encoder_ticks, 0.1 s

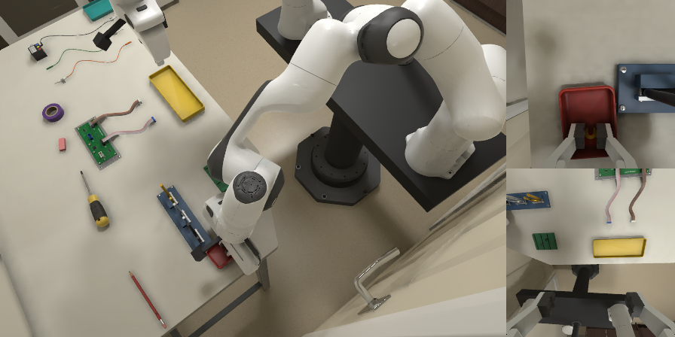R joints 18 12 1 90 2 74 -162, 665 -144 317, 6 6 -100, 1 -100 -6, 80. L joints -127 -50 130 103 61 32 -26, 755 281 20, 35 2 -94, 6 -100 0, 13. Camera 770 534 935, -19 -40 -90, -84 55 -6
2258,2186,2056,3068,2070,2892,207,80,604,1476,3524,3224,2737,2413,1758,13

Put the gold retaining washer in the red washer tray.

2258,2186,2056,3068,2070,2892,207,80,605,1476,3524,3224,2737,2413,1758,28
